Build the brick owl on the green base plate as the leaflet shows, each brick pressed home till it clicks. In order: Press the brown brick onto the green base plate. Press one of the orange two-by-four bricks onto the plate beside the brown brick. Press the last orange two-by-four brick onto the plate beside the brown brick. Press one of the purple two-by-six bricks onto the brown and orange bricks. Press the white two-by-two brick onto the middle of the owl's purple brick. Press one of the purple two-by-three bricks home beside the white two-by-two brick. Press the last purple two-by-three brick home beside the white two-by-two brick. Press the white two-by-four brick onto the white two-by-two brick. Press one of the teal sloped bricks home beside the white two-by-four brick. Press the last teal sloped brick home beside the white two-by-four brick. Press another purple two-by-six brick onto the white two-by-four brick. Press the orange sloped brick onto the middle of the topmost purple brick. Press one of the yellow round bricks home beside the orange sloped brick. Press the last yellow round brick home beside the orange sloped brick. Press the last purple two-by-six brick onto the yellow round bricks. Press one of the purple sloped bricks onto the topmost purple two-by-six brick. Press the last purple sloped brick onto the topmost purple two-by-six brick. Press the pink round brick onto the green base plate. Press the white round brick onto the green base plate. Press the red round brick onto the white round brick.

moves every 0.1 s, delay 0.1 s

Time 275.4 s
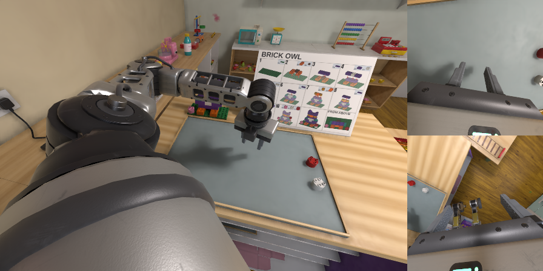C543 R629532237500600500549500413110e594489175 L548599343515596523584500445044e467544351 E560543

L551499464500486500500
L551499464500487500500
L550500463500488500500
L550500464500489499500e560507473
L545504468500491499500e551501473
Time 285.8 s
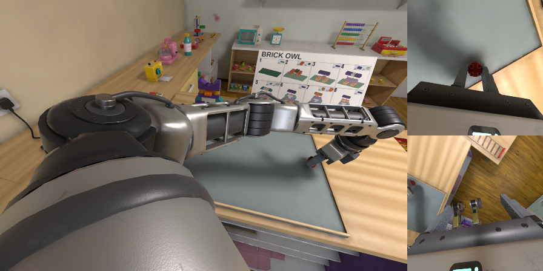C543 R629531237500600500549500413110e594489175 L596609333485596523585500553031e532554324 E560543

L500495500
L499487500
L492480509500499499500
L478478523500497500500
L465483536500494500500
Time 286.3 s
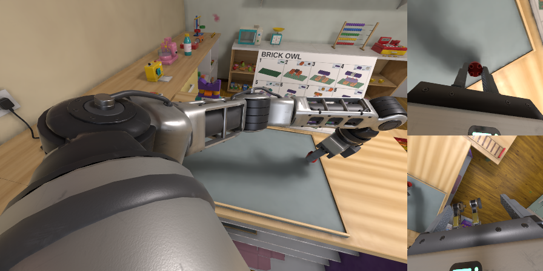C543 R629532237500600500549500413110e594489175 L593603336486596523584500554030e530553327 E560543

L458492543500492500500
L455498546500490501500e460499527
L454499547499489501500e461495524
L454499546499489500500e461495521
L454500546500488500500
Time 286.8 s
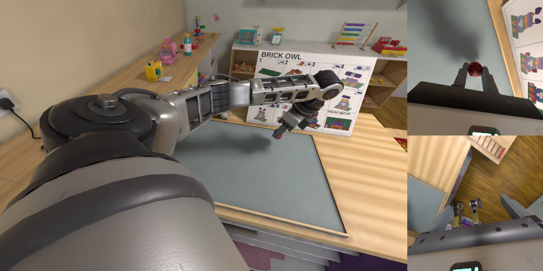C543 R629532237500600500549500413110e594489175 L570599360481596520574500568030e510552342 E560543

L455499547500488501500
L454499547500488501500
L454499546501489500500
L455500547501490500500
L457500544500491500500
